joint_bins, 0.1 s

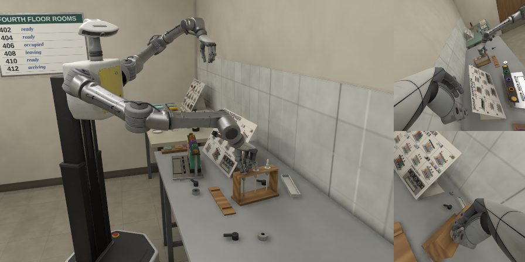R joints 66 37 -60 56 92 -52 -30, 821 -198 1000, 0 0 -100, 61 79 0, 3, tips 17 38 134, 26 56 136, 7 58 135, -11 44 64. L joints 79 104 -48 113 118 -72 0, 532 418 1406, 0 0 -100, -82 57 0, 33, tips 14 -26 134, 25 -75 136, 7 -75 135, -11 -44 71. Torso joints 862. Base. Camera 941 -1422 1550, -24 92 -30, 97 25 -3

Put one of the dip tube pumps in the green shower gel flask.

129 131 128 133 127 126 132 0 128 128 128 128 128 128 128 128 128 128 128 127 128 128 128 128 128 128 128 82 128 128 128 128 128 128 128 128 128 128 128 128 128 128 128 128
